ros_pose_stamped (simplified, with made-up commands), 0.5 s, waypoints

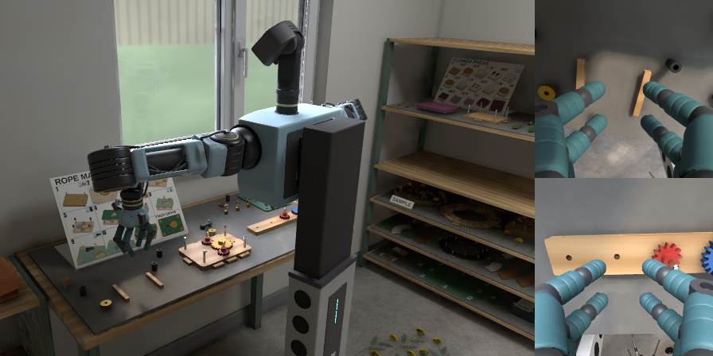R 291 -302 106, 0 1 -100, -20 -98 -1, 32, tips 18 -24 131, 19 24 131, -19 24 131, -19 -24 131. L 364 299 128, 0 0 -100, 0 -100 0, 33, tips 19 25 131, 19 -25 131, -19 -25 131, -19 25 131. Base. Camera -686 1075 820, 56 -76 -34, -79 -61 4
right_pose: {position: {x: 0.2913, y: -0.3017, z: 0.1065}, orientation: {x: -0.995, y: 0.102, z: -0.001, w: 0.004}}
right_gripper: {position: 0.0318}
right_thumb: {thumb_x: 0.0185, thumb_y: -0.0236, thumb_z: 0.1310}
right_index: {index_x: 0.0186, index_y: 0.0243, index_z: 0.1312}
right_middle: {middle_x: -0.0186, middle_y: 0.0237, middle_z: 0.1309}
right_ring: {ring_x: -0.0186, ring_y: -0.0240, ring_z: 0.1312}
left_pose: {position: {x: 0.3639, y: 0.2991, z: 0.1282}, orientation: {x: 1.000, y: 0.000, z: -0.001, w: 0.001}}
left_gripper: {position: 0.0331}
left_thumb: {thumb_x: 0.0186, thumb_y: 0.0247, thumb_z: 0.1312}
left_index: {index_x: 0.0186, index_y: -0.0245, index_z: 0.1311}
left_middle: {middle_x: -0.0186, middle_y: -0.0245, middle_z: 0.1311}
left_ring: {ring_x: -0.0186, ring_y: 0.0250, ring_z: 0.1310}
base: {forward: 0.0000, left: 0.0000, turn_left: 0.000}

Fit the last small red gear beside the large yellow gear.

right_pose: {position: {x: 0.2629, y: -0.3683, z: 0.0936}, orientation: {x: -0.993, y: -0.120, z: -0.002, w: 0.001}}
right_gripper: {position: 0.0317}
right_index: {index_x: 0.0186, index_y: 0.0245, index_z: 0.1312}
right_middle: {middle_x: -0.0186, middle_y: 0.0239, middle_z: 0.1310}
right_ring: {ring_x: -0.0186, ring_y: -0.0243, ring_z: 0.1313}
left_pose: {position: {x: 0.3646, y: 0.2993, z: 0.1278}, orientation: {x: 1.000, y: 0.000, z: 0.000, w: 0.001}}
left_gripper: {position: 0.0337}
left_thumb: {thumb_x: 0.0186, thumb_y: 0.0249, thumb_z: 0.1312}
left_index: {index_x: 0.0186, index_y: -0.0248, index_z: 0.1312}
left_middle: {middle_x: -0.0186, middle_y: -0.0248, middle_z: 0.1312}
left_ring: {ring_x: -0.0186, ring_y: 0.0255, ring_z: 0.1314}
base: {forward: 0.0000, left: 0.0001, turn_left: 0.000}
